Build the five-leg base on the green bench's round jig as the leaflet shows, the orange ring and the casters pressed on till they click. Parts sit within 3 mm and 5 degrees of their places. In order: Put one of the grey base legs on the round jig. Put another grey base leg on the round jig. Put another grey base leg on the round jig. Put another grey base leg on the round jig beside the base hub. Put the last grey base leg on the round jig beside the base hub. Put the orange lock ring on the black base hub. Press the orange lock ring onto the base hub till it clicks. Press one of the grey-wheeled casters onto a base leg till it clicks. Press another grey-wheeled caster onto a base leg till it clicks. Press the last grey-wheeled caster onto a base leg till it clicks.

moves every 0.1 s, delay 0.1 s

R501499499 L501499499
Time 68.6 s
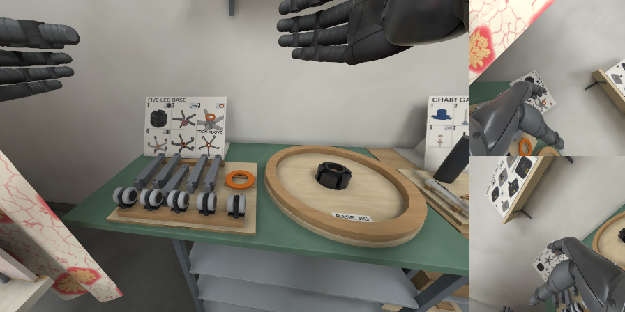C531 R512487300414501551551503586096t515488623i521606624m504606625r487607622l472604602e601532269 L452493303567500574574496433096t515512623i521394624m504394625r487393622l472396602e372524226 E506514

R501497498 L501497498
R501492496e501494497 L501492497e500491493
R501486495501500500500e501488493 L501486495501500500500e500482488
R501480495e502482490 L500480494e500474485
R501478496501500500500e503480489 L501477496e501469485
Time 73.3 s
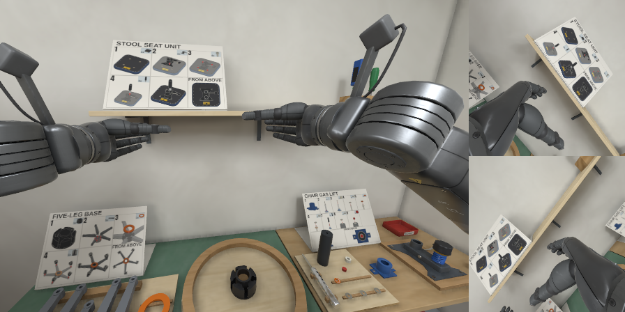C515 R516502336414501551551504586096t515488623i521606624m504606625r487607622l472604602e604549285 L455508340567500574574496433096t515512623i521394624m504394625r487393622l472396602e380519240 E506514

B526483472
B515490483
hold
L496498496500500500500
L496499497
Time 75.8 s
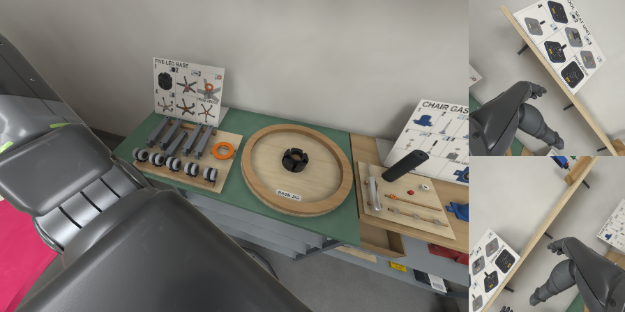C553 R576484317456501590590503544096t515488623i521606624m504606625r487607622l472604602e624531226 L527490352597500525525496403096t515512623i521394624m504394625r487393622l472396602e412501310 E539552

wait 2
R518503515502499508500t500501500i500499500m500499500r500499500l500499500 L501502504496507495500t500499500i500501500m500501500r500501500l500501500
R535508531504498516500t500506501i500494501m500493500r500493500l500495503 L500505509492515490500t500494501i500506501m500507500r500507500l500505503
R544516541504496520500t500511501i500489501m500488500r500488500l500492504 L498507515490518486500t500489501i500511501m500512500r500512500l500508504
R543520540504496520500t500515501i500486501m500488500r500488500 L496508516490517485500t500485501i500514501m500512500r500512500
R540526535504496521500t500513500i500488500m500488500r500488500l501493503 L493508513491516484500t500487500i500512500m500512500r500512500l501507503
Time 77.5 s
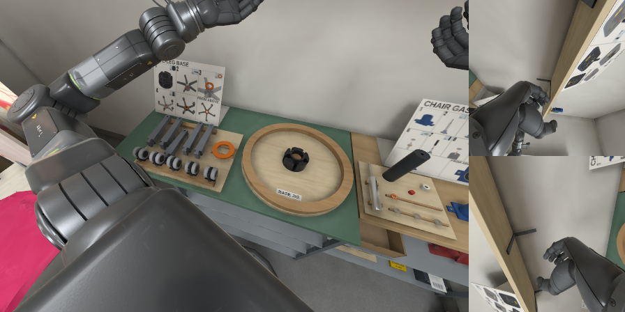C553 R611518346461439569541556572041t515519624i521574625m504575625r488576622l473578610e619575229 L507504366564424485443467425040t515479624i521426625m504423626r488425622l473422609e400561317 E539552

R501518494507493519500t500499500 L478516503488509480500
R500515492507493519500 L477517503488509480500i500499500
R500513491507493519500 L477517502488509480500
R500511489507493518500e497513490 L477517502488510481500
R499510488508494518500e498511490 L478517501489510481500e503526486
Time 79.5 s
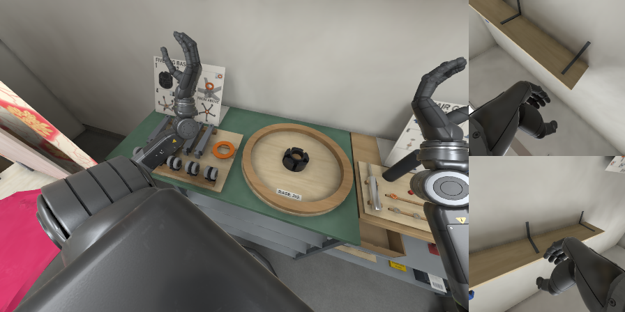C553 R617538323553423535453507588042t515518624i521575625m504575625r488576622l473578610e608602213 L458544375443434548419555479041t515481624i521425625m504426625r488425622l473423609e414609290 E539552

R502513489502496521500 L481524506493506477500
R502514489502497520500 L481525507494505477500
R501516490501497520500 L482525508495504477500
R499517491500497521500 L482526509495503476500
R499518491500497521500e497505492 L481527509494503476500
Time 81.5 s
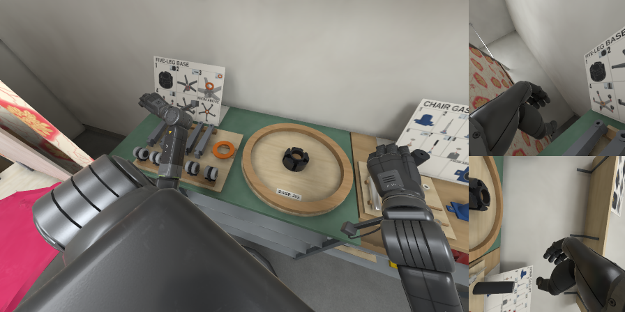C553 R600590304575548546468466589042t515518624i521575625m504575625r488576622l473578610e597615200 L414612398452575546561566457041t515481624i521425625m504426625r488425622l473423609e448624293 E539552

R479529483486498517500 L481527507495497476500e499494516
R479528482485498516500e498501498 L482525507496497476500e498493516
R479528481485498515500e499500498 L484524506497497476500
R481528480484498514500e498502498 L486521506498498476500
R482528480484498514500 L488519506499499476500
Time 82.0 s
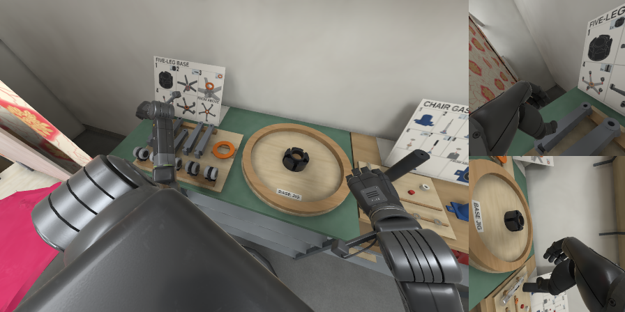C553 R587608293554579530472484595042t515518624i521575625m504575625r488576622l473578610e596616198 L405628401490592537586527457041t515481624i521425625m504426625r488425622l473423609e447620301 E539552

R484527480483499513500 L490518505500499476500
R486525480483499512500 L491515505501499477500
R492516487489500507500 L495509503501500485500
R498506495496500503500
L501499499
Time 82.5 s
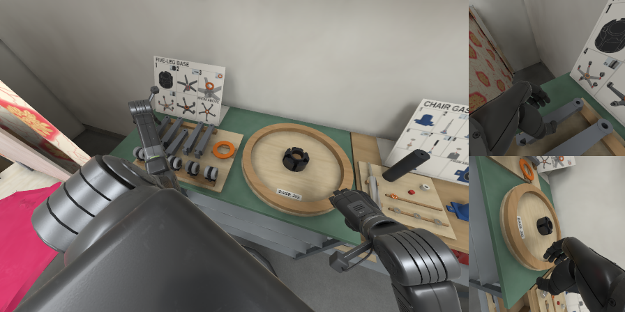C553 R580618285541590512472500596042t515518624i521575625m504575625r488576622l473578610e595617197 L402635403518591538591500458041t515481624i521425625m504426625r488425622l473423609e445617306 E539552

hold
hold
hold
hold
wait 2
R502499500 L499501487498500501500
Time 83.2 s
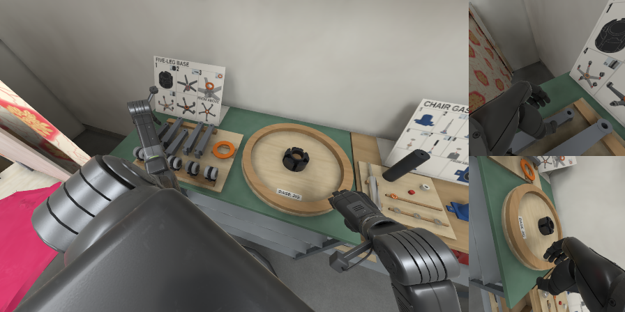C553 R580618285540591512472500596042t515518624i521575625m504575625r488576622l473578610e595617198 L402634403518591538591500458041t515481624i521425625m504426625r488425622l473423609e445617305 E539552

L497503476496500501500
L495504472495501501500
L496503476495501501500
L498502486
hold
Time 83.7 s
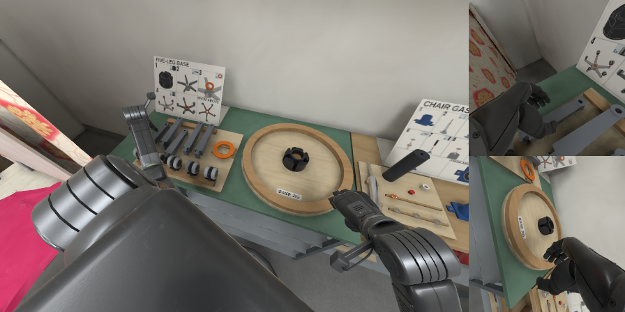C553 R581618285540591512472500596042t515518624i521575625m504575625r488576622l473578610e595617198 L400637392517593532590499457041t515481624i521425625m504426625r488425622l473423609e444621299 E539552

R501500500
L501499500
hold
hold
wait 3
L502515500
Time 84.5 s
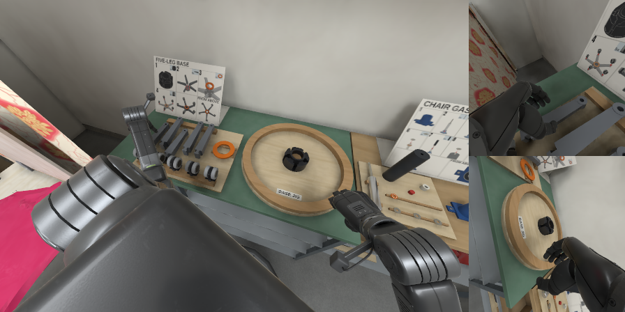C553 R581618285540591512472500596042t515518624i521575625m504575625r488576622l473578610e595617198 L400637392517593531590498457041t515481624i521425625m504426625r488425622l473423609e444621299 E539552

L502530500
L501537499
L500530500
L501518500
hold
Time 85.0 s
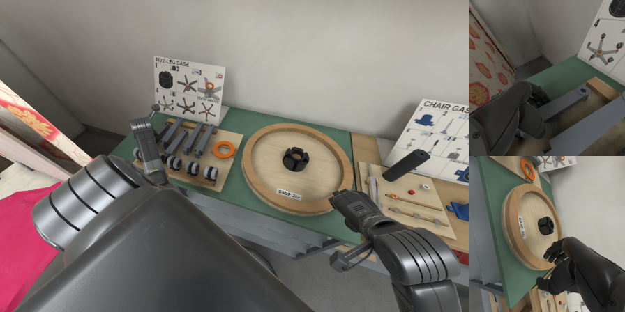C553 R581618285540591512472500596042t515518624i521575625m504575625r488576622l473578610e595617198 L400651392517593531590498457041t515481624i521425625m504426625r488425622l473423609e446622296 E539552

hold
Lt500498500i500502500m500503500r500503500l500502500
Lt500493500i500508500m500508500r500509500l500508500
Lt500489500i500511500m500512500r500512500l500511500
Lt500490500i500511500m500511500r500511500l500511500
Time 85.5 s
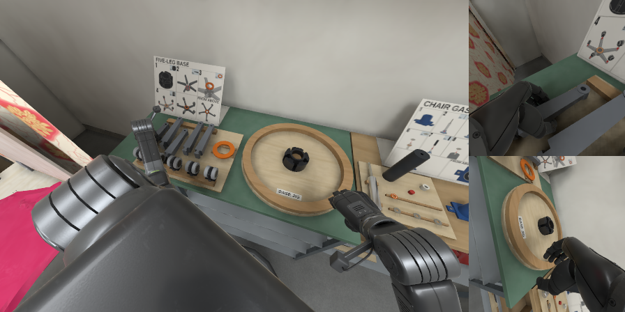C553 R581618285540591512472500596042t515518624i521575625m504575625r488576622l473578610e595617198 L400651392517593531590498457029t515476624i521431625m504433626r488433622l472430609e446623295 E539552

Lt500501500i500501500m500501500r500505500l500505500
Lt501484496i500507498m500503498r500502499l500502500
Lt503466487i499515494m500506496r500503499
Lt505455479i499522491m500511495r501506498
Lt504458480
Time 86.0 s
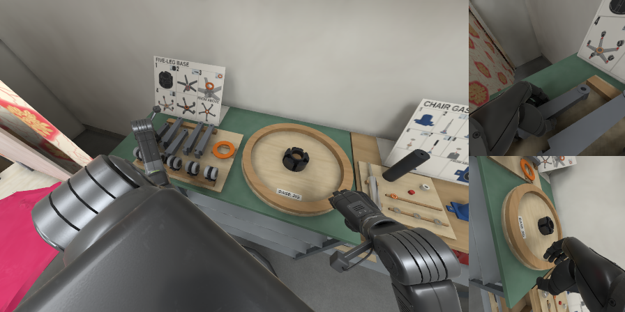C553 R581618285540591512472500596042t515518624i521575625m504575625r488576622l473578610e595617198 L400651392517593531590498457025t516473624i521433625m504434625r487436622l472435609e446623295 E539552

Lt504458480i499526491m501514495l500503500
Li499526490
Lt503459480
Lm501514494
hold
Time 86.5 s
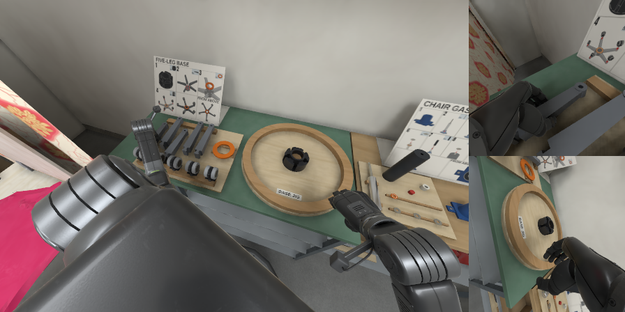C553 R581618285540591512472500596042t515518624i521575625m504575625r488576622l473578610e595617198 L400651392517593532590498457025t517473624i518432625m504434625r488437622l472438609e446623295 E539552

L500498501
L500495502
L500484503
L501468502t501459480i503527490
L501453500e491493511
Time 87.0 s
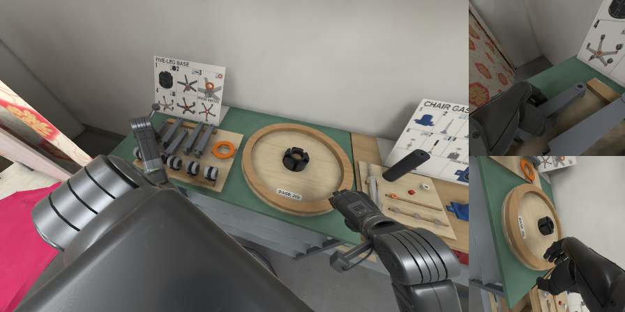C553 R581618285540591512472500596042t515518624i521575625m504575625r488576622l473578610e595617197 L400645393517593531590498457025t517473624i519432625m503435625r488437622l472438609e446622297 E539552

L501444499
L504442498500502500500t500458480i497525491l500501499
L510447496500506500500
L519459493500511500500
L528476489500516500500t501459480i500525490l501502500
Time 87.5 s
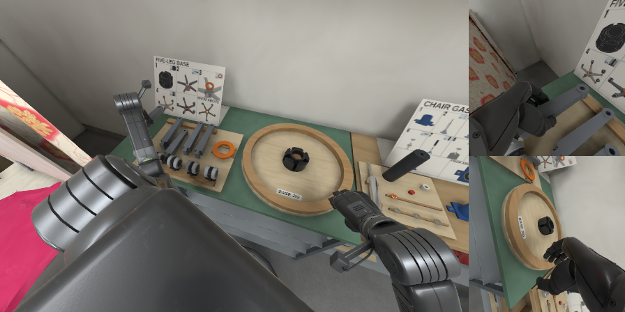C553 R581618285540591512472500596042t515518624i521575625m504575625r488576622l473578610e595617197 L406619391519593530585499448025t516473624i520433626m504434625r488436622l472438609e442618303 E539552

L534489486500519499500
L535496485500520499500
L536498485501520499500
L536499485501521499500
L537500485501521499500
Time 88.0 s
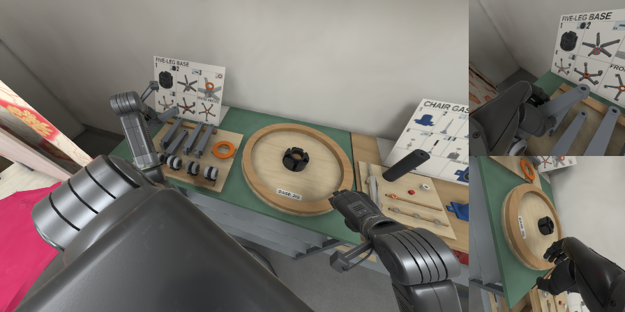C553 R581618285540591512472500596042t515518624i521575625m504575625r488576622l473578610e595617198 L424617384530593522562499421025t516474624i523433625m504435625r488436622l473438609e443621296 E539552

L536500486500521499500
L536500486500520499500
L536499486500520499500
L537500486500520499500
L537500486500520499500
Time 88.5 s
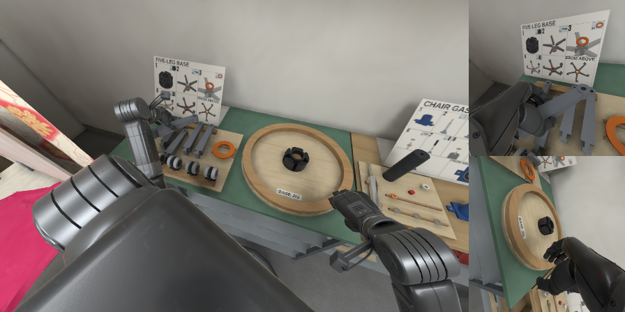C553 R581618285540591512472500596042t515518624i521575625m504575625r488576622l473578610e595617198 L440618377536593512534499406025t516474624i523433625m504435625r488436622l473438609e444624291 E539552

L537500486501520499500
L537500486500521499500
L536499486500521499500
L537499486500520499500
L537499486500520499500
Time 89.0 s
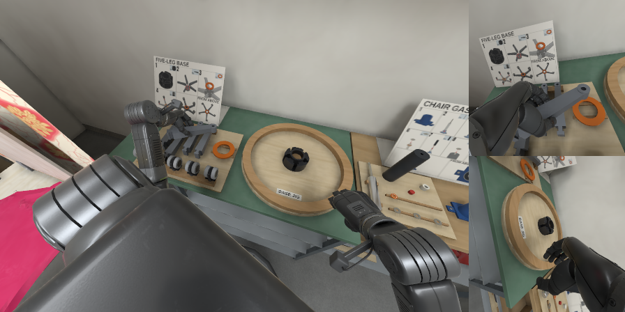C553 R580618285540591512472500596042t515518624i521575625m504575625r488576622l473578610e595617198 L461619369539592497495499400025t516474624i523433625m504435625r488436622l473438609e445625288 E539552

L537499486500520499500
L537499486500520499500
L538500486500520499500e499499502
L537500486500520499500e489497502
L537500486500520499500e489496505
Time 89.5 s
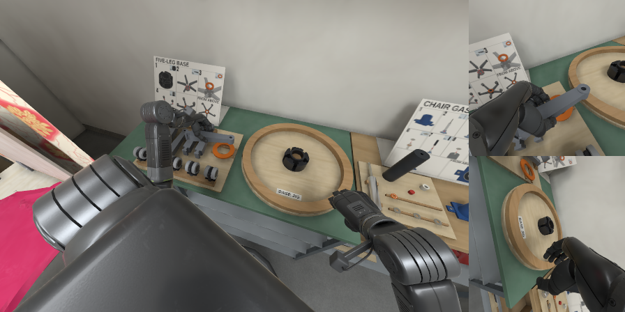C553 R580618285540591512472500596042t515518624i521575625m504575625r488576622l473578610e594617198 L479619361536592483460499409025t516474624i523433625m504435625r488436622l473438609e444625288 E539552

L537500485500520499500e496497508
L537499486500520499500e494495510
L537499486499520499500e492493513
L537500486499520499500
L538500486500520499500
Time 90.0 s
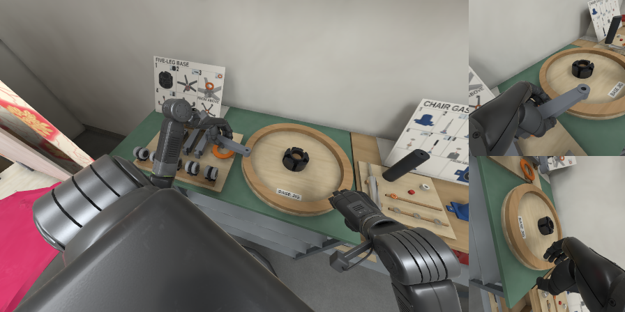C553 R580618285540591512472500596042t515518624i521575625m504575625r488576622l473578610e594617198 L498620353529591470430499429025t516474624i523433625m504435625r488436622l473438609e441622294 E539552

L538500486500520499500t500458480m501513495l502502499
L538499486500520499500e510494518
L538499486499520499500e505491521
L538499486499520500500r500507497l501501500
L537500485499520500500
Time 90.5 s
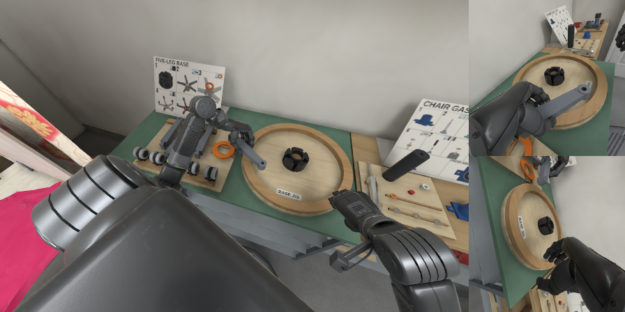C553 R580618285540591512472500596042t515518624i521575625m504575625r488576622l473578610e594617198 L517620346517591461409499458025t516474624i523434625m505434625r488436622l474437609e446619304 E539552

L538500485500520499500
L538500485500520499500
L538499485500520499500e521489521
L537499485499519499500e521488521
L537500485499519500500
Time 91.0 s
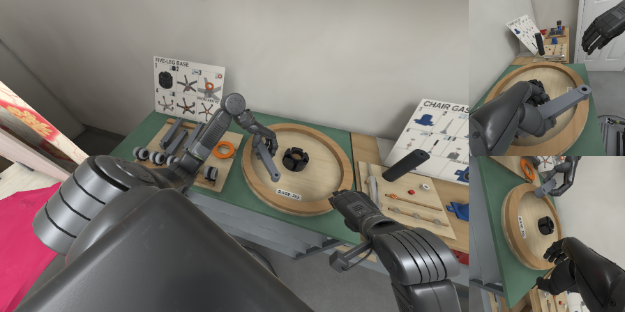C553 R580618285540591512472500596042t515518624i521575625m504575625r488576622l473578610e594617198 L535621338503590456400500493025t516474624i523434625m505434625r488436622l474437609e458614314 E539552

L538500485499519500500
L538500484499520499500
L537502484500520499500
L536506484500520500500e533484511
L535511485500520500500e533482510
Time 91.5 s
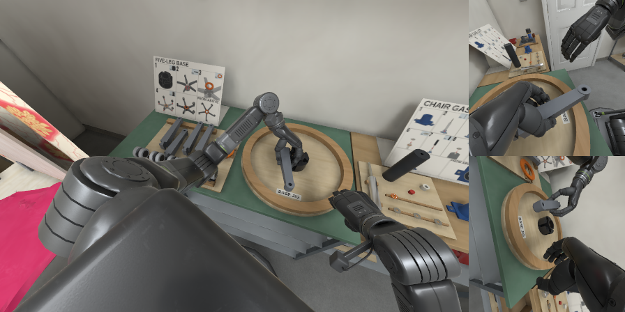C553 R580618285540591512472500596042t515518624i521575625m504575625r488576622l473578610e594617198 L552622331488589457403500525025t516474624i523434625m505434625r488436622l474437609e477608320 E539552

L528517488499517500500e530486505
L520522491499513499500e522491500
L510520495500508499500e510495501
L503510499t501458480r501506498l500502500
hold
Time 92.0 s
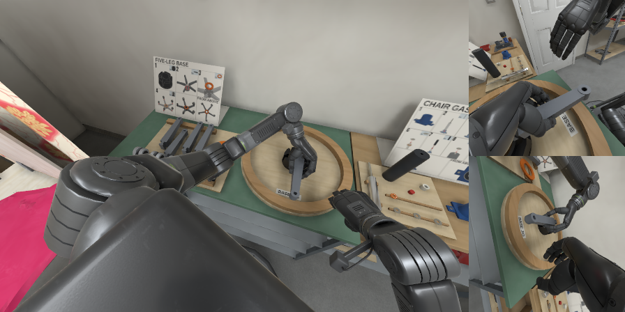C553 R580618285540591512472500596042t515518624i521575625m504575625r488576622l473578610e594617198 L561632327480589459411500545025t516474624i523434625m505434625r488436622l473437609e486603321 E539552

hold
L499498499
L499499499
L499501500501499500500t502458480r500506498l500503499
L498503501501498500500
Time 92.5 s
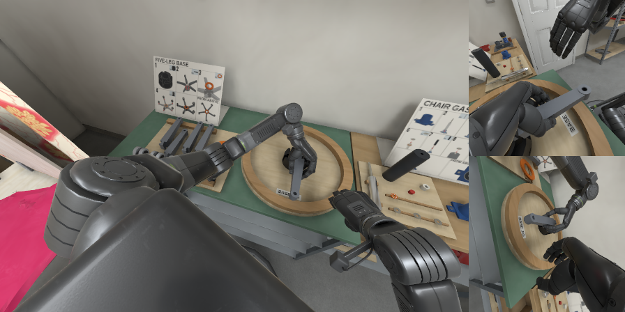C553 R580618285540591512472500596042t515518624i521575625m504575625r488576622l473578610e594617198 L561632328480589460410500544025t516474624i523434625m505434625r488436622l473437609e486603321 E539552

L498504500
L499504500
L499504500
L500504499
L499504499
